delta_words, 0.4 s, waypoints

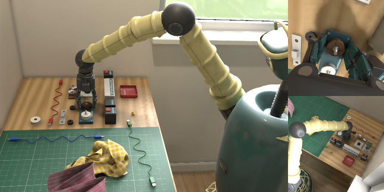R -214 839 1201, -1 100 0, 99 1 11, 56. Base. Camera 877, 4 54 84, 100 -7 0

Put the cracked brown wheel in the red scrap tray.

R right 0 tipaway 0 close 24 B500500500
